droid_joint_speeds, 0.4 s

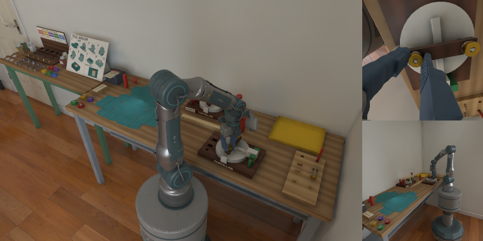R joints 18 -6 134 -1 50 96, 345 -103 102, 5 -2 -100, 91 -40 5, 25. Torso joints 62. Base. Camera -508 -497 987, 60 50 -62, 63 -78 -2

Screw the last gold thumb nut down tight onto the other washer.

[0.00, 0.00, 0.00, -0.04, 0.01, 0.68, 1.00, 0.000, 0.000, 0.000, 0.000]
